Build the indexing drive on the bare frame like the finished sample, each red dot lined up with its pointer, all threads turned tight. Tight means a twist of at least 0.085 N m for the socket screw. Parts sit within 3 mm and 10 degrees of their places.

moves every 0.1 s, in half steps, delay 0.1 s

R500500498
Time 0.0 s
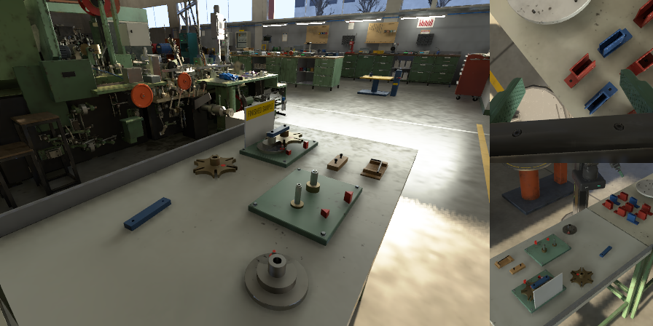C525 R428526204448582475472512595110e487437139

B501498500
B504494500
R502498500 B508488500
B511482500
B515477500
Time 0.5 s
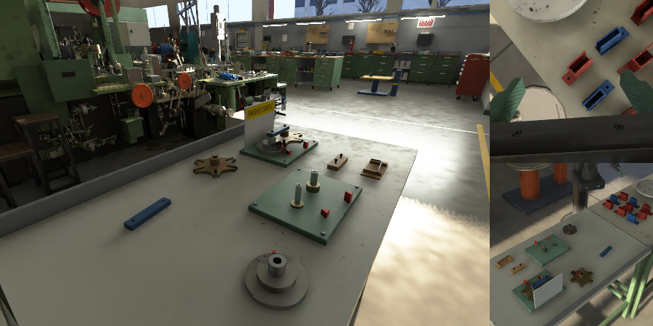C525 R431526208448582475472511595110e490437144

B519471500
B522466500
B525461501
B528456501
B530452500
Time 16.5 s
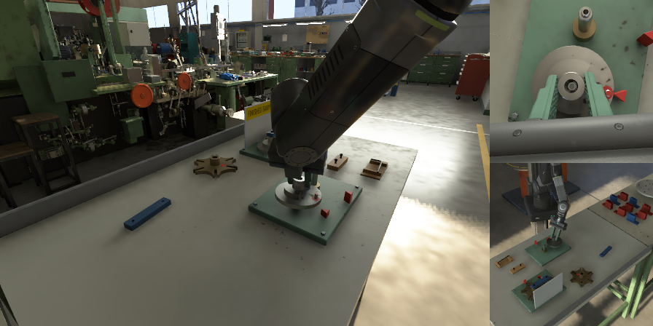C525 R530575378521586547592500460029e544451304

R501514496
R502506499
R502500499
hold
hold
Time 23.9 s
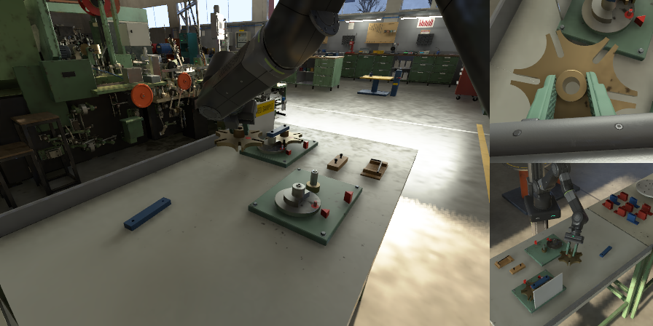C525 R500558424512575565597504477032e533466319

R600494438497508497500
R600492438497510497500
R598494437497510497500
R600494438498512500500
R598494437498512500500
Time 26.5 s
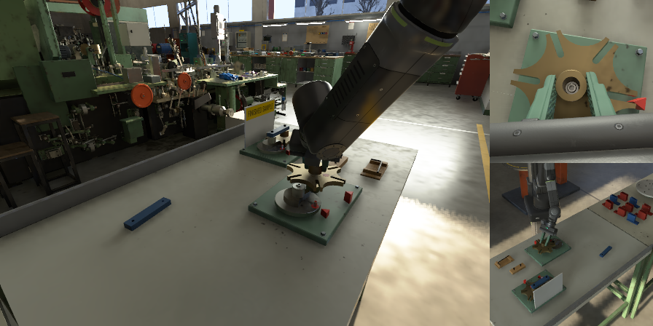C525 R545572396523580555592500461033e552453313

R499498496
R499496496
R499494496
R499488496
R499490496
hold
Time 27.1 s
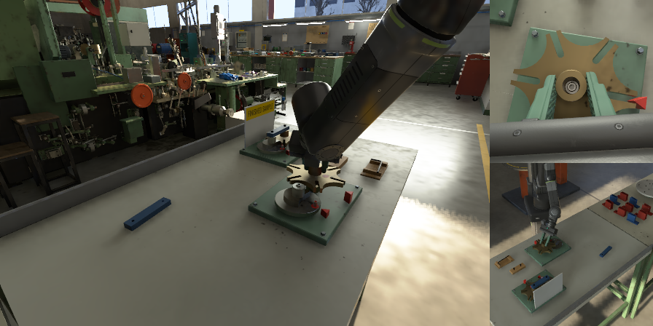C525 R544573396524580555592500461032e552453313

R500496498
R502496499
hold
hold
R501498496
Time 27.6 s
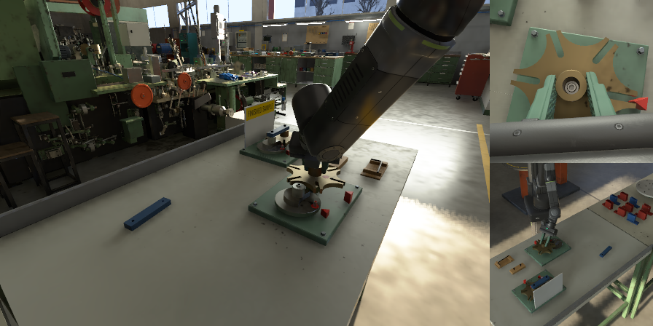C525 R545573396523580555592500461032e552454314

R501504496
R501510496502500499500
R500510498
R501510496
R501506496
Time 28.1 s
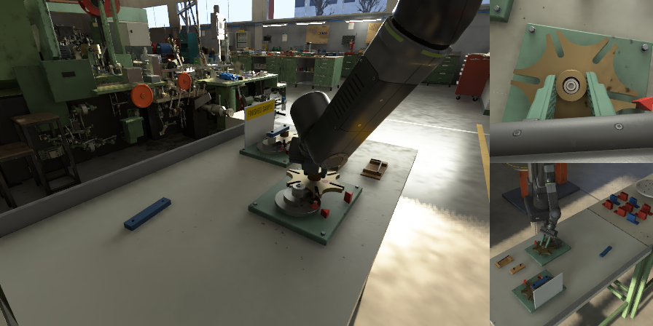C525 R545577396524580555592500461032e551455316

hold
hold
R502502500500500500521
hold
hold
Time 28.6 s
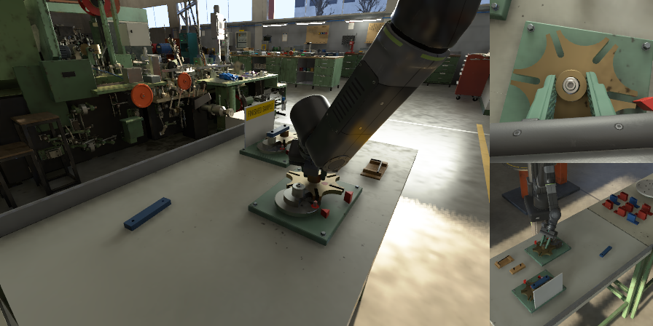C525 R545578396524580556592500461041e551456318

R500502498
R501498496
R501486496
R500472498
R497452497504502501500
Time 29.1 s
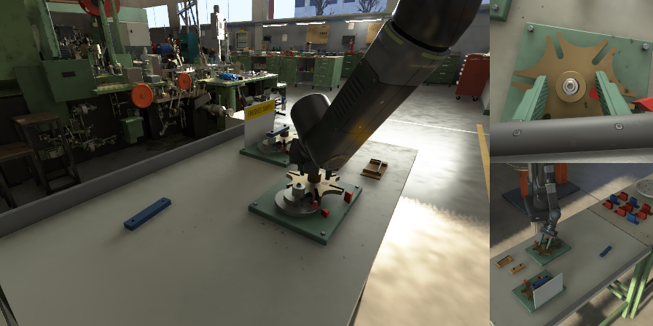C525 R545576396524580556592500461054e551455316

R487442495506502499508
R455450489505500497500
R424470483503498495500
R404486479504496493500
R397494475502496492500
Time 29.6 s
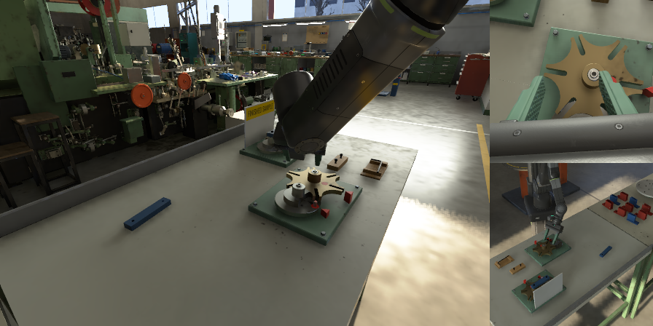C525 R530566393526576559592499462062e545452307

R395498474501496494500
R395498474
R395498476502498499500
R395498476502498499500
R395498474502500499500
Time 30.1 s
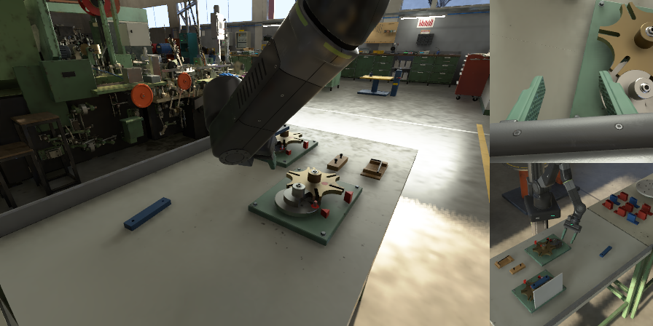C525 R504566388527575561593496464062e532457304

R395498474
R395498474501502502500
R395498476501504504500
R395498476501504504500
R395500474501504504500
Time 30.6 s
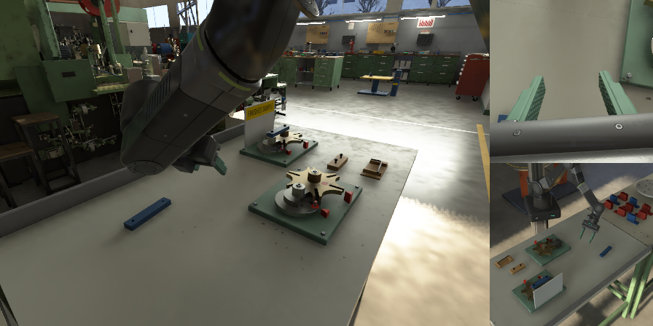C525 R472565380528574561592498461062e513467299

R395500474500506508500
R395500474498506510500
R399506475498508510500
R405516477496510509500
R422528481494510507500
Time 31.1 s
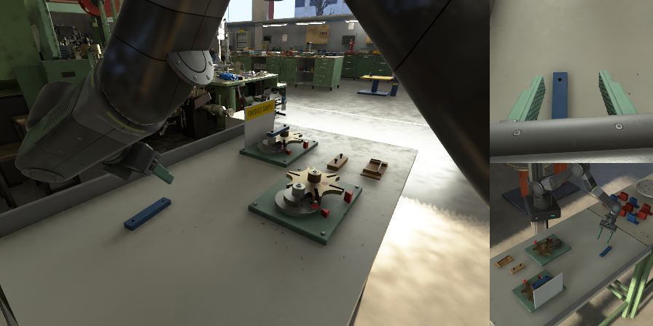C525 R444568374527577557589503454062e498482296

R446538485493508502500
R472540489494508501500
R487536493494508499500
R497526497494504499500
R500518498496502499500
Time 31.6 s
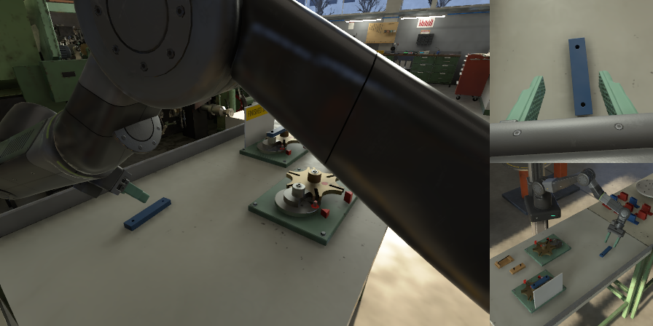C525 R435577371530580551586501448062e491494297

R502506499
R502502499
hold
hold
R509502504500500500486
R517510508500498500500
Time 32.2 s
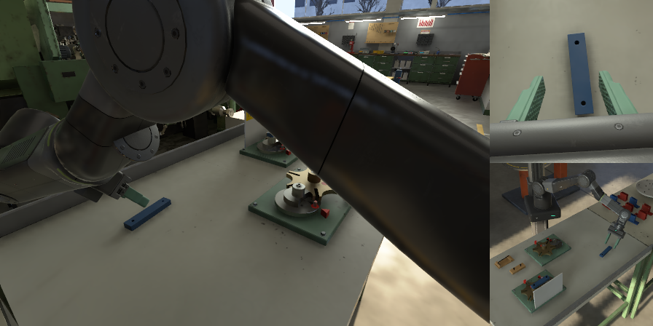C525 R436579371531581550585500448062e490497298

R525520514
R531528516500496500500
R524534512
R511534505
R504528501
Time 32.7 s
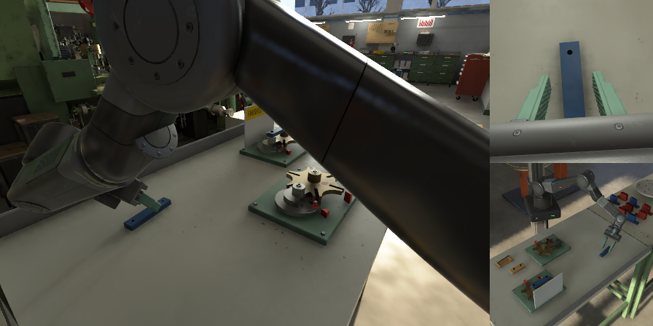C525 R441587375530581551586500450048e491497300

R502518499
R502508499
hold
hold
hold
R502496499500500502460
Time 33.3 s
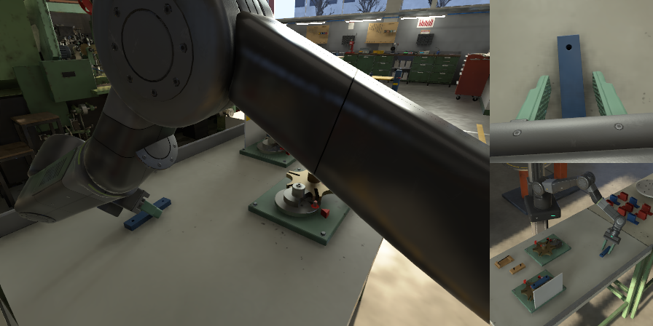C525 R441590375530581551586500450048e490498301

R502496499500500500460
R504498499500500500460
hold
R502498500500500500465
hold
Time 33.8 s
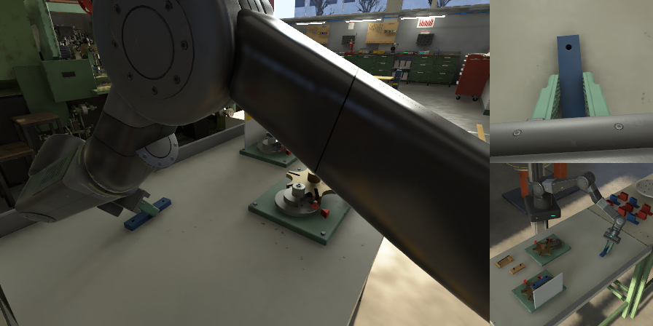C525 R441590375530581551586500450025e490498300

R502490500
R502480499
R502458499501498502500
R502436499505496505500
R508418500506496508500
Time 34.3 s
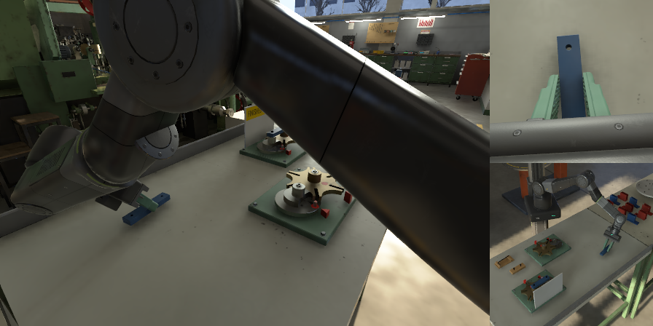C525 R441585375528581551587501451025e491496300

R516414502506496510500
R528420505506496508500
R544432507507496506500
R560446508
R574460510502500499500
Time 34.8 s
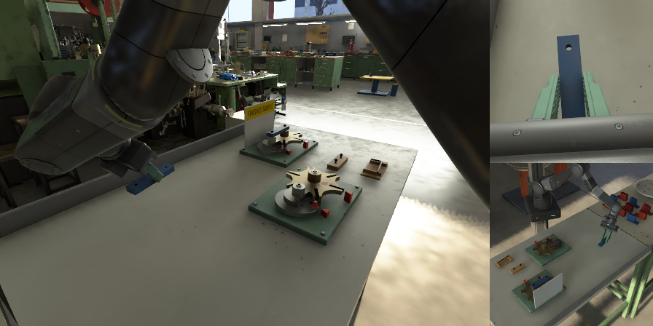C525 R448565376521579557588510454025e502478297

R586476511501500496500
R600488512499502494500
R608494512498504493500
R609496510499504494500
R609496510499506496500
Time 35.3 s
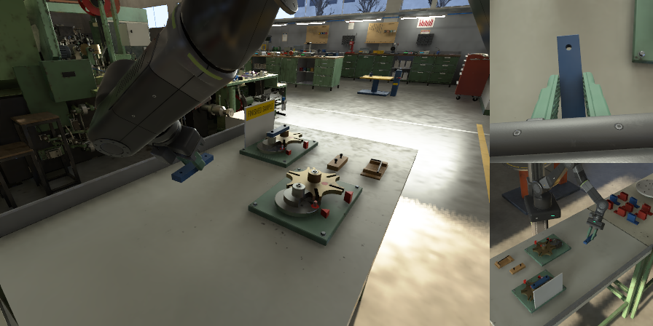C525 R476561380526579556588505453025e518463298

R609496510497506495500
R610496512497506497500
R608496512499508498500
R608496512500510498500
R608498512500510500500
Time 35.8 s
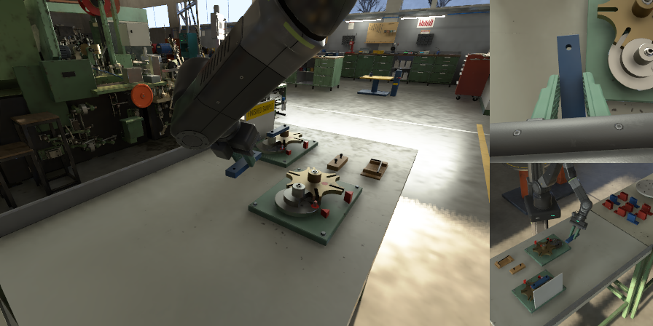C525 R502561383531579553585502448025e529456300

R609498510498510500500
R609496510500510500500
R602502511500510502500
R593508508498510501500
R571518505496508499500
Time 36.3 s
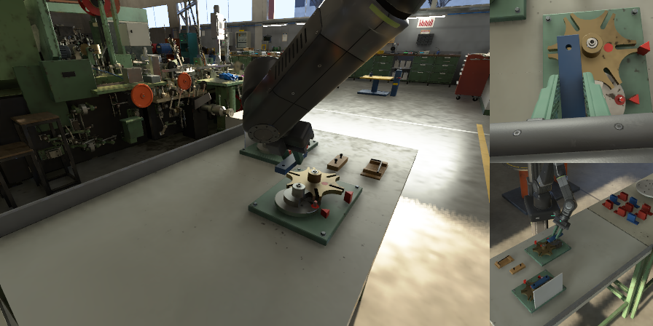C525 R530562386534580549580502440025e542451302

R543524502497504497500
R520524501
R507518498498500500500
R503508497498500500500
hold
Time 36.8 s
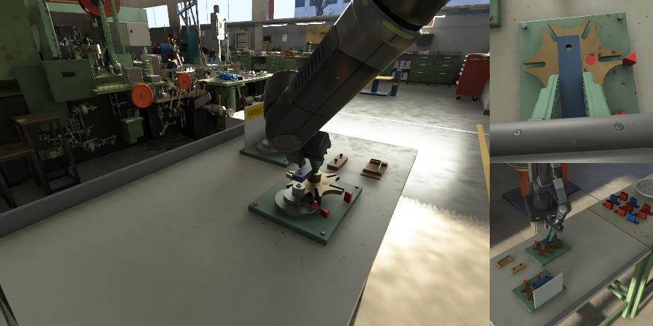C525 R538568387537581546579500438025e545452307

R500498498
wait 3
R500504498
R500512498
R500514498
R500510498
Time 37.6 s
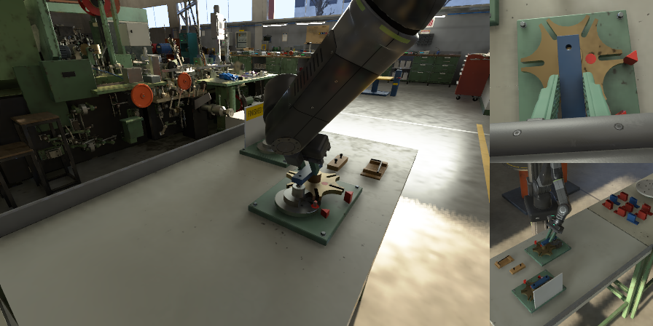C525 R538570387537581546578499438025e544453308

R500508498
R500508498
R502506499
hold
hold
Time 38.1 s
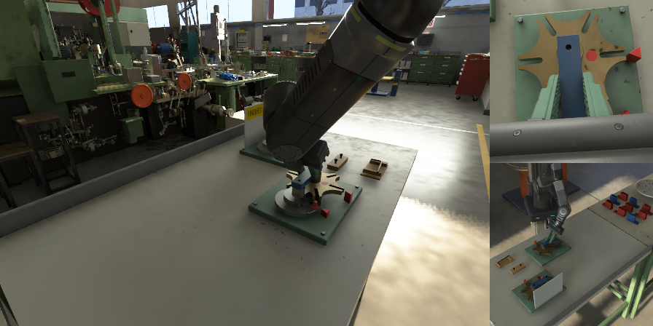C525 R538572387537581546578499438026e543454309

R502502499500500500520
hold
hold
hold
hold
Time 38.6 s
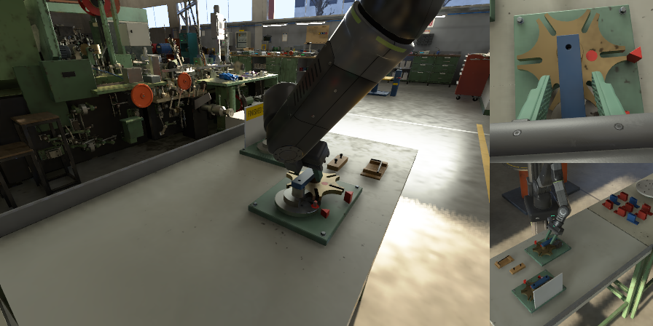C525 R538573387537581546578499438045e543455310

hold
R502492499
R502480499
R505464503498500500504
R513452514494498499500
R530458536488500497500
R551478562482506498500
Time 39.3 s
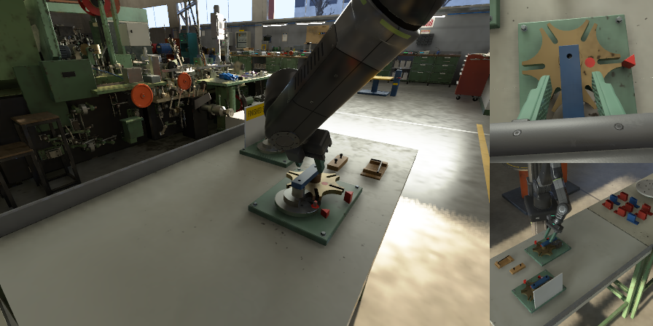C525 R539566389537581545579498439045e546452307

R563496577477508501500
R568500585477506503500
R568500585478504507500
R566500584479502511500
R562502583480496516500
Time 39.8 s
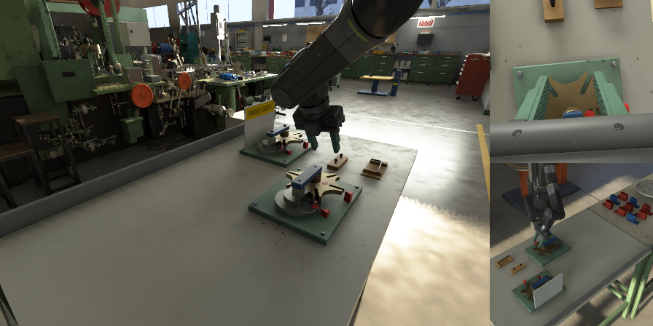C525 R557564411536590524576486437049e553461325

R559504580481492520500
R552512572485488521500
R544522562484484523500
R534530547484480523500
R522538534487478521500
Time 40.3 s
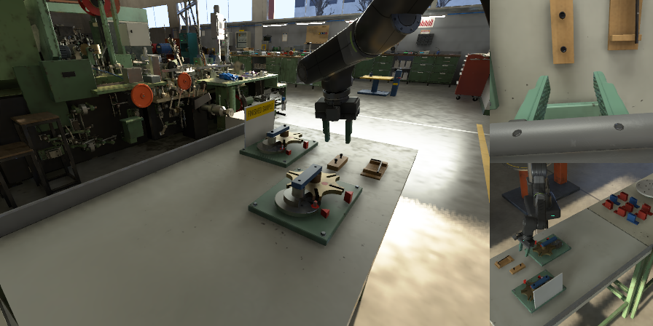C525 R570567430519598511583490445049e562472339

R514540520489480518500
R506540510490484516500
R501530502491488512500
R498520500494492507500
R499510498497494503500
